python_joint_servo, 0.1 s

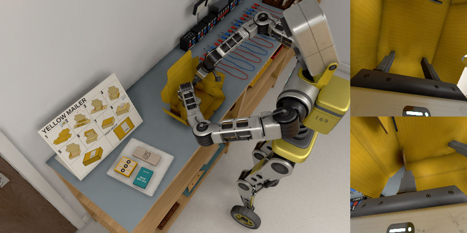R joints 93 16 -113 84 73 -62 80, 538 -46 80, 37 -1 -93, 6 100 1, 0. L joints 67 30 -83 78 85 -70 131, 491 93 17, -2 -29 -96, -100 8 0, 70. Torso joints 472. Base. Camera 70 925 1184, 32 -50 -80, -85 -53 0
right.servo_j([1.630, 0.272, -1.967, 1.472, 1.278, -1.089, 1.392])
right.gripper.move(0.000)
left.servo_j([1.169, 0.526, -1.449, 1.369, 1.477, -1.220, 2.280])
left.gripper.move(0.070)
torso.move(0.472)
base.move(0.000, 0.000, 0.000)

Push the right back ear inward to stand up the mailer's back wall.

right.servo_j([1.604, 0.262, -1.975, 1.431, 1.283, -1.075, 1.367])
left.servo_j([1.143, 0.514, -1.463, 1.345, 1.461, -1.190, 2.267])
torso.move(0.470)
